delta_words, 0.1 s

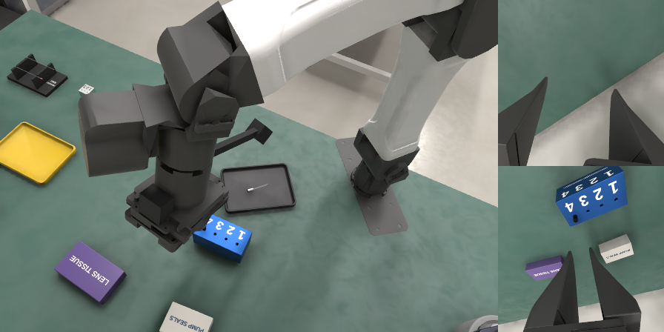R -33 461 210, -13 96 -25, 82 -4 -57, 20. L 40 442 -233, 4 100 5, 20 4 -98, 75. Camera 1409, 7 84 54, 100 -8 0

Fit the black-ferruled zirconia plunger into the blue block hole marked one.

R right 2 down 11 near 3 tipaway 0
